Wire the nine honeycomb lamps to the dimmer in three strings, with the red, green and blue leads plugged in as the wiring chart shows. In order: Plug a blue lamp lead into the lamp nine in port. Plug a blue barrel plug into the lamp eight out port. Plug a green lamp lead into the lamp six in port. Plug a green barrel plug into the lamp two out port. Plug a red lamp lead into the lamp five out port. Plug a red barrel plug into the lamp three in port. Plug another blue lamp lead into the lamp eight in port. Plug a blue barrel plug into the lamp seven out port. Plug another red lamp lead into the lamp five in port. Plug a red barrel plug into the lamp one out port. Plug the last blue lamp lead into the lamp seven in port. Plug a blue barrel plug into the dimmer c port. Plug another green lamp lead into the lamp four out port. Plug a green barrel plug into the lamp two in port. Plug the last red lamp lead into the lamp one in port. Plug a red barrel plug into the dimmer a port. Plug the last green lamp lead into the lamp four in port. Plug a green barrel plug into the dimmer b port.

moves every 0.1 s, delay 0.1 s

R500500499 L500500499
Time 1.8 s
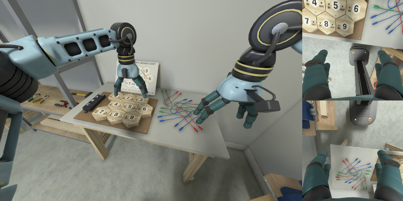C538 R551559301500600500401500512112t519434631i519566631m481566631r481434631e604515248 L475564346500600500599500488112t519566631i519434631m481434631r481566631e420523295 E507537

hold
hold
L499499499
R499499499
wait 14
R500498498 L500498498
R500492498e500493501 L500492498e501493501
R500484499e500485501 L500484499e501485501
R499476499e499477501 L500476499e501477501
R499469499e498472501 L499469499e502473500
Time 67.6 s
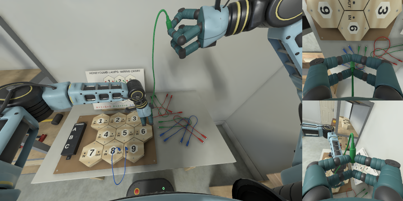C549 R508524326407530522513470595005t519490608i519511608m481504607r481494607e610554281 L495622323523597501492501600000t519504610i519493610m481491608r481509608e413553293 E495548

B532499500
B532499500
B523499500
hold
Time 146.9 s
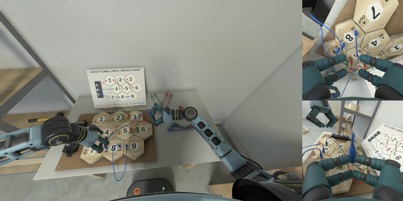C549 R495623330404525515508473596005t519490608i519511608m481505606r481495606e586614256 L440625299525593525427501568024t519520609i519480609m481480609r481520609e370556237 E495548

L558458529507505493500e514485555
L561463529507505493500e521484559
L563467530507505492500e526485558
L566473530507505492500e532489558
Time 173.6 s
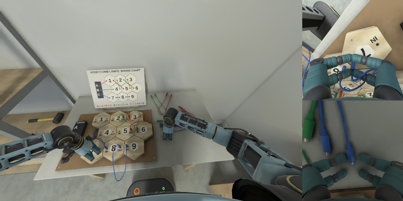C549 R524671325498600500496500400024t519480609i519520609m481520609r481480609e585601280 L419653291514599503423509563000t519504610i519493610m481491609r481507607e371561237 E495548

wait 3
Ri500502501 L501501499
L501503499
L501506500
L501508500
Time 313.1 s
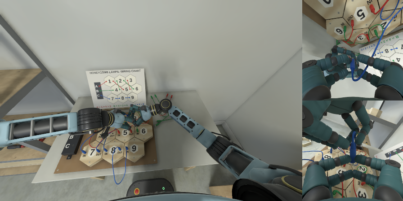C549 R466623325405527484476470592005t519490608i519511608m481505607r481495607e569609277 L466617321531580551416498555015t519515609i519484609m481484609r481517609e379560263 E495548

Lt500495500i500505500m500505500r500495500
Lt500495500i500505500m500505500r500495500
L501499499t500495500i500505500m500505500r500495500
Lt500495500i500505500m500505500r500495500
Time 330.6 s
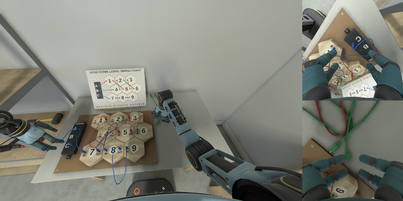C549 R516655344499600498581500441025t519479610i519520609m481520609r481480609e547611275 L379624297512599512424501564072t519544631i519456631m481457631r481544631e371554216 E495548

L515476503500507500500
L529473506500514500500
L541475509500517500500
L548479510500516499500
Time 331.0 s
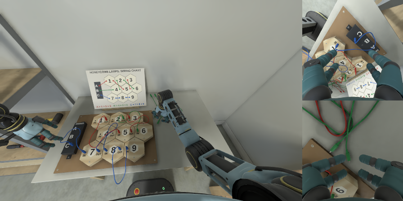C549 R516655344499600498581500441025t519479610i519520609m481520609r481480609e548611275 L385616299513599511430501571072t519544631i519456631m481457631r481544631e372554216 E495548

L552484511500513499500
L554487511500511499500t500498496i500504494m500503494r500496493
L555490511500510499500t500487485i500515482m500515482r500486482
L555491512500510499500t500485483i500515483r500485483e499498535
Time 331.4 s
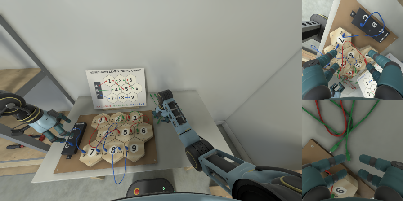C549 R516655344499600498581500441025t519479610i519520609m481520609r481480609e547611275 L401611302515599509442502581067t519542629i519459628m481459628r481541628e370554223 E495548

L555492512500510499500t500494495i500501499m500501499r500498499e501497538
Re500496500 L555492511501509499500t500499499i500503499m500503499r500497499e503495540
L555493511501509499500t500502499i500499499m500499499r500501499
L555493511501508499500t500498496i500505495m500505495r500495495
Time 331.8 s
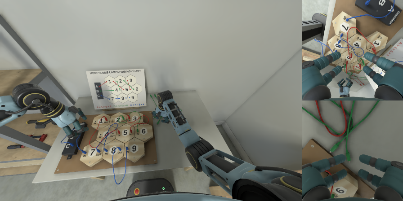C549 R516656344499600498581500441025t519479610i519520609m481520609r481480609e547611275 L422609307516598507452502588046t519531618i519469618m481469618r481531619e371554239 E495548

L555494511501509499500t500495497i500508496m500508496r500493496
L555494511501509499500t500494498i500509496m500509496r500491496
L555495511501509499500t500501500i500498500m500498500r500502500e518495547
L555495511501509498500t500499499i500499499m500500499r500500499e522494547
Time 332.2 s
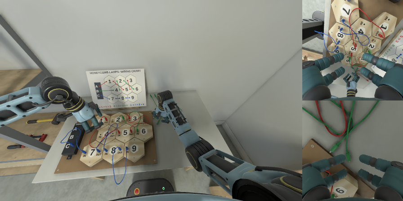C549 R516656343499600498581500441025t519479610i519520609m481520609r481480609e547611275 L440607311517598506461501592035t519527614i519475614m481475614r481525614e375553255 E495548

L555495511501509498500t500502499i500497499m500497499r500503499
L555495511501509498500t500498499i500503498m500503498r500498498
L556496511501509499500t500496497i500507496m500506496r500494496
L556496510501510499500t500501500i500497500m500497500r500503500
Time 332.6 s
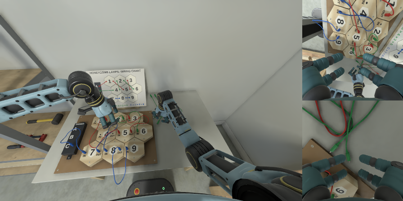C549 R516656343499600498581500441025t519479610i519520609m481520609r481480609e547611275 L458606315519598504471501596034t519526613i519476613m481476612r481525613e384551270 E495548

L556497509501512498500t500500499i500500499m500500499r500500499
L554497509501513498500t500502500i500495500m500495500r500504500
L545498507502512498500m500497500
L533498504502510498500
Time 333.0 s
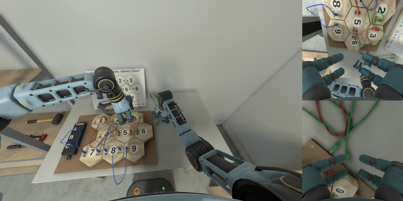C549 R516656343499600498581500441025t519479610i519520609m481520609r481480609e547611274 L476605318521598502485501599038t519527612i519473612m481473612r481527612e396551282 E495548

L519499502501507498500t500501500
L509499500
hold
hold
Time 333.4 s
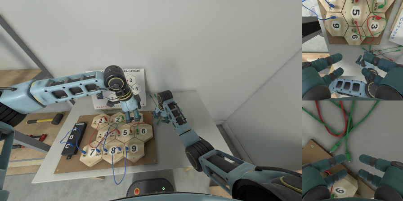C549 R516656343499600498581500441025t519479610i519520609m481520609r481480609e547611275 L481605319522597501491501600040t519528612i519472612m481472612r481528612e400551285 E495548

hold
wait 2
L499501498
L499502498
hold
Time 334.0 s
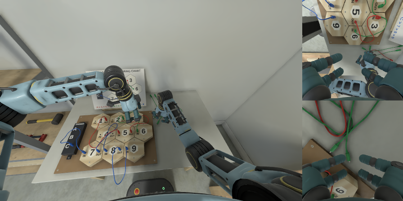C549 R516656343499600498581500441025t519479610i519520609m481520609r481480609e547611275 L480605319523597501491501600040t519528612i519472612m481472612r481528612e399551285 E495548

hold
hold
R502493499500493500500
R505485498500484500500
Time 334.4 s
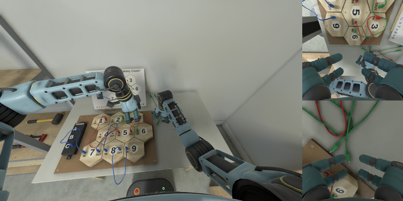C549 R516656343499600498582500442025t519479610i519520609m481520609r481480609e547611275 L480605319523597501491501600040t519528612i519472612m481472612r481528612e399552285 E495548

R516472495500470500500
R530463491500458500500
R546458487500453500500e552497505
R558458483500453500500e577487507
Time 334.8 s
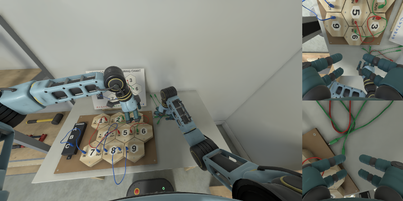C549 R524645341499600499598500480025t519479610i519520609m481520609r481480609e557611276 L480605319523597501491501600040t519528612i519472612m481472612r481528612e399552285 E495548

R567461480500457500500e590478504
R572465477499461500500e592469498
R574469476498465500500e591459491
R574471476498469500500e589447484
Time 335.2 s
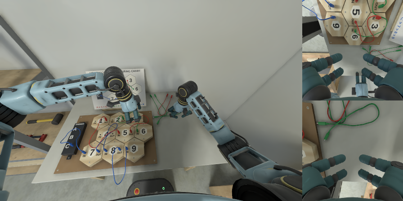C549 R543634336500600500598500521025t519479610i519520609m481520609r481480609e579607276 L480606319523597501491501600040t519528612i519472612m481472612r481528612e399552285 E495548

R575473477498472500500e584435477
R575474476498474500500e574430469
R576475476498476500500e561432461
R575477476498477500500
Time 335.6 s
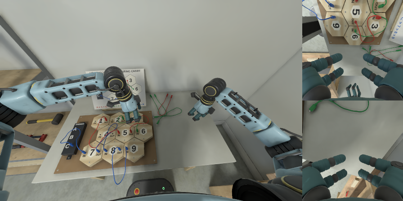C549 R568626328501600499585500552025t519479610i519520609m481520609r481480609e608587268 L480606319523597501491501600040t519528612i519472612m481472612r481528612e399552285 E495548

R570479478499480500500
R565481479499481500500
R563481480500482500500
R563481481500483499500e503410472
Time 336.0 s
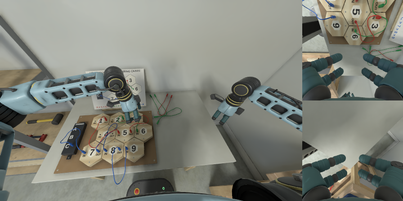C549 R592620321501600498570501571025t519479610i519520609m481520609r481480609e622563254 L480606319523597501491501600040t519528612i519472612m481472612r481528612e398552285 E495548

R555483483500486499500
R543486487500490499500
R526492491500494500500
hold
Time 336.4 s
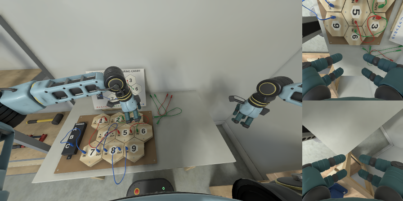C549 R609615316501600498559501581025t519479610i519520609m481520609r481480609e622538246 L480606319523597501491501600040t519528612i519472612m481472612r481528612e399552285 E495548

hold
R500499498
hold
hold
L489499495
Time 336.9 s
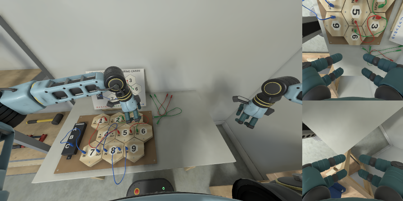C549 R611614315501600498557501582025t519479610i519520609m481520609r481480609e622536244 L480606319523597501491501600040t519528612i519472612m481472612r481528612e399552285 E495548

L476498491501500500500
L455498483
L437497476e453497453
L426497472
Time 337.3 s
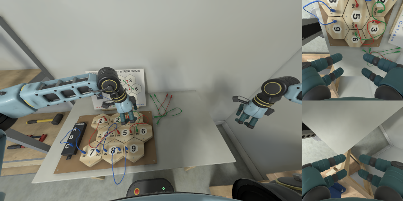C549 R611615315501600498557501582025t519479610i519520609m481520609r481480609e621536244 L471605316523597502491499600040t519528612i519472612m481472612r481528612e388552276 E495548

L424497471
L437497475
L453498481
L473499489
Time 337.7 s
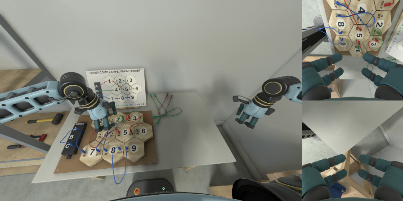C549 R611614316501600498557501582025t519479610i519520609m481520609r481480609e622536245 L448604308523597503491499600040t519528612i519472612m481472612r481528612e376552256 E495548

hold
hold
hold
L499499498
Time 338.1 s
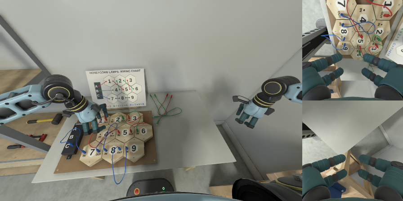C549 R611614316501600498557501582025t519479610i519520609m481520609r481480609e622536244 L443604306523597502491500600040t519528612i519472612m481472612r481528612e374552253 E495548

hold
R494500500500501500500
R485503502500503500500
R468507506500506500500
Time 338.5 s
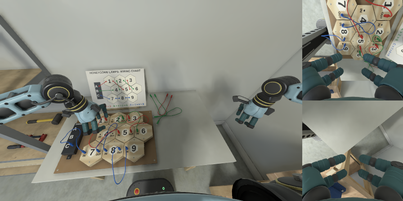C549 R611614316501600498558501582025t519479610i519520609m481520609r481480609e622536245 L443604306523597502491500600040t519528612i519472612m481472612r481528612e374552253 E495548

R449511510500510500500
R435515513500514500500
R429517514501517500500e490604532
R427517515501518500500e476601538
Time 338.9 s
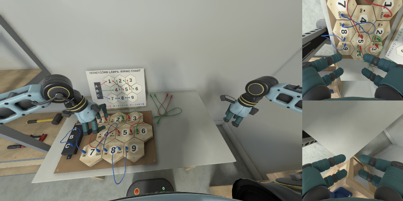C549 R594619320501600497567502574025t519479610i519520609m481520609r481480609e623560253 L443604306523597502491500600040t519528612i519472612m481472612r481528612e374552253 E495548

R424517516502519499500
R422518516501519499500
R421518516501519500500e457545545
R422520515501520500500e457528545 L499500499
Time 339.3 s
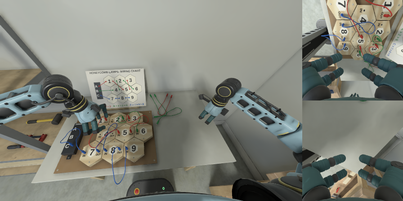C549 R569625325501600497582500558025t519479610i519520609m481520609r481480609e610585267 L443604306522597502491500600040t519528612i519472612m481472612r481528612e374552253 E495548

R424521515501521500500e456521542
R425523514501523500500e451522537
R426525514501525501500
R427527514501528501500
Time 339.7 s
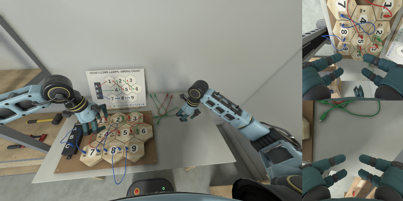C549 R544633331502600497594499535025t519479610i519520609m481520609r481480609e594592280 L443604306522597502491500600040t519528612i519472612m481472612r481528612e374552253 E495548

R428530513501531501500
R431535513502537501500
R436541512502544500500
R449541509501545500500
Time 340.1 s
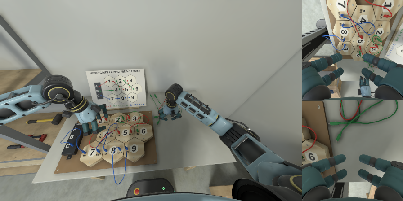C549 R520643336501600497600499498025t519479610i519520609m481520609r481480609e573600286 L443604306522597502491500600040t519528612i519472612m481472612r481528612e374552253 E495548

R467536504501539501500
R484526501501528501500
R495515499501516501500
hold
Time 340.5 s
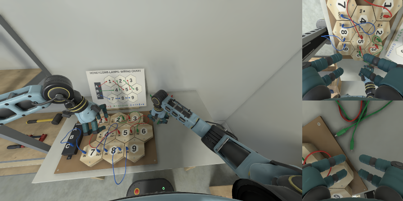C549 R509653338500600498591499460025t519479610i519520609m481520609r481480609e564603286 L443604306523597502491500600040t519528612i519472612m481472612r481528612e375552253 E495548

hold
hold
hold
R506508508
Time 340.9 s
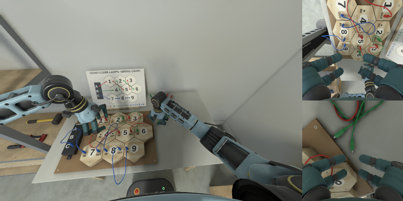C549 R509655338500600498589499454025t519479610i519520609m481520609r481480609e563604285 L443604306523597502491500600040t519528612i519472612m481472612r481528612e374552253 E495548

R510518516501501501500
R513529522
R513535522
R509534515501501500500
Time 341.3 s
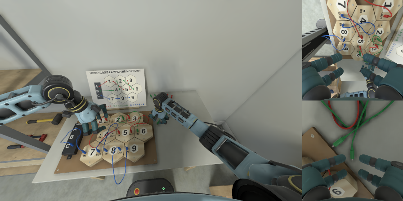C549 R511661343499600498588500453025t519479610i519520609m481520609r481480609e562603286 L443604306523597502491500600040t519528612i519472612m481472612r481528612e374552253 E495548

R505529508t500506499i500495500m500495500r500505500
R503521502
R501513500t500505499i500495500m500495500r500505500
R501507499t500505500i500495500m500495500r500505500
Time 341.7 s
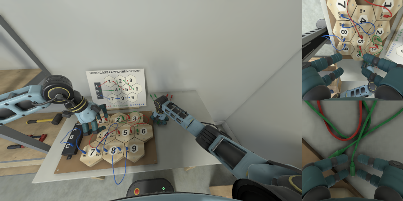C549 R513671346499600499588500453015t519485609i519516609m481515609r481485609e558603286 L443604306523597502491500600040t519528612i519472612m481472612r481528612e374552253 E495548

Rt500505500i500495500m500495500r500505500
Ri500495500m500495500r500505500
Rt499504501i500496501m500501500r500499500
Rt499504501i500495501m500501500r500499500
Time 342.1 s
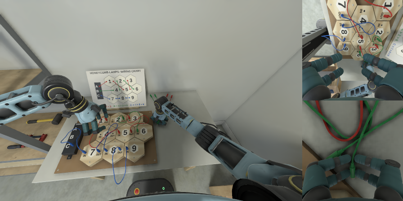C549 R513671347499600499588500453005t519490608i519511609m481512609r481488609e558603287 L443604306523597502491500600040t519528612i519472612m481472612r481528612e374552253 E495548

Rt500505500i500495500
Rt500504500i500495500
R502502499t500501500i500498499m500498499r500502499
R504501503t500502498i500495497m500494497r500506497
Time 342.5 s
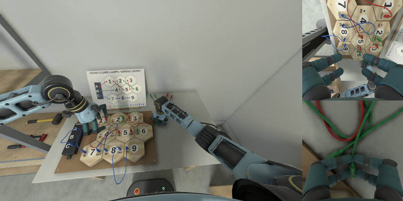C549 R513671347499600499588500453000t518493609i519508609m481513609r481487609e558603287 L443604306523597502491500600040t519528612i519472612m481472612r481528612e375552253 E495548

R507499508t500504496i500492494m500492495r500508495
R510498515
R513498520
R513499522
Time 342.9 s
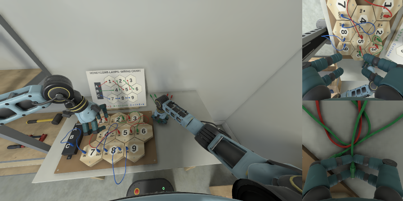C549 R515671351499600499588500453000t518493608i519508609m481511608r481489608e557601288 L443604306523597502491500600040t519528612i519472612m481472612r481528612e374552253 E495548

R513499521t500504498i500493495
R510500515t500500499i500497497m500497498r500503498
R506500509t500493500i500506499m500504500r500496500
Rt500488501i500511500m500508501r500492501
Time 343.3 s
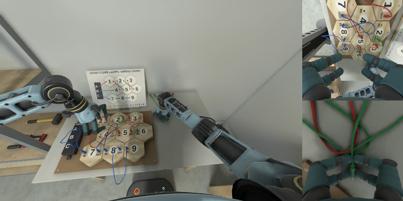C549 R519671357499600499588500453000t518492608i519508609m481511608r481489608e554598291 L443604306523597502491500600040t519528612i519472612m481472612r481528612e374552253 E495548

R502500501t500488502i500512501m500509501r500491501
Rt500491501i500508501
Rt500493500i500505500m500503500r500497500
Ri500503500
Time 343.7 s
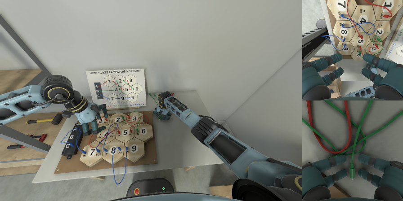C549 R519671358499600499588500453023t518480609i519519609m481520609r481480609e554597292 L443604306523597502491500600040t519528612i519472612m481472612r481528612e374552253 E495548

hold
Rt500501500i500498500m500498499r500502499
Rt500504499i500495498m500495498r500505498
Rt500506498i500492496m500492496r500508496
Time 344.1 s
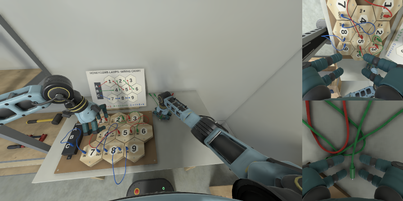C549 R519671358499600499588500453024t518478608i519519608m481518608r481482608e553597292 L443604306523597502491500600040t519528612i519472612m481472612r481528612e374552253 E495548

Rt500505498
Rt500500502i500504502m500504502r500496502
hold
hold
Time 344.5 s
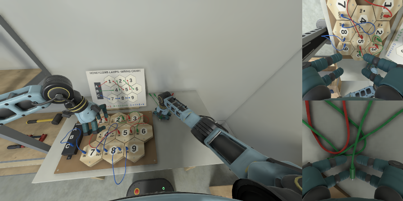C549 R519671358499600499588500453020t518481608i519518608m481517608r481483608e554597292 L443604306523597502491500600040t519528612i519472612m481472612r481528612e374552253 E495548

Rt500498501
hold
R498499494
R495498488
